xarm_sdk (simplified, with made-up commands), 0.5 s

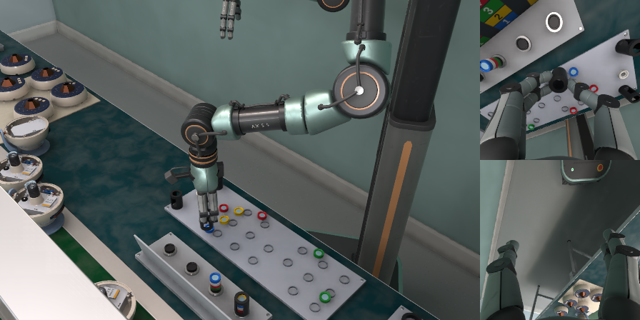R 432 -237 266, 0 0 -100, 0 100 0, 126, tips 0 -75 146, 12 74 147, -12 74 147. L 329 421 97, 0 0 -100, 44 -90 0, 21, tips 0 19 145, 12 -19 146, -12 -19 146. Base. Camera 61 1229 893, 18 -77 -61, -97 -23 1
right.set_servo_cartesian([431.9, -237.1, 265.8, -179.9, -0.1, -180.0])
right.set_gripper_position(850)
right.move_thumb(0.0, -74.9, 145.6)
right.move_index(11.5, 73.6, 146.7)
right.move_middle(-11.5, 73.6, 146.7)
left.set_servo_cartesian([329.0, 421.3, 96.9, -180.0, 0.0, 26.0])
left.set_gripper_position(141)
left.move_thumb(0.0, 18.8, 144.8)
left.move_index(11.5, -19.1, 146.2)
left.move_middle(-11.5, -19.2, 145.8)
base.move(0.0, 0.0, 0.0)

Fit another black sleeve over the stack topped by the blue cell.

right.set_servo_cartesian([432.4, -236.7, 265.7, -179.9, 0.0, -180.0])
left.set_servo_cartesian([278.2, 544.6, 104.7, -180.2, 0.3, 82.4])
left.set_gripper_position(41)
left.move_thumb(0.0, 7.6, 140.2)
left.move_index(11.5, -9.5, 143.0)
left.move_middle(-11.5, -10.9, 143.1)
